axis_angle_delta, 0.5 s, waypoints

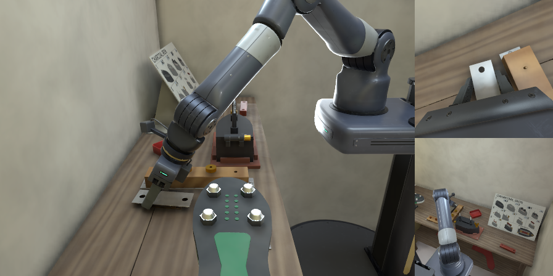R 629 353 20, 50 -5 -87, -10 -100 0, 51. Base. Camera 452 925 412, 7 -91 -40, -100 -7 -4

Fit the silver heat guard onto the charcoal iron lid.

position: -0.8 -1.2 5.6; rotation: -0.09 0.42 0.91 5.1; gripper: 4.2
base: 0.0 0.0 0.0
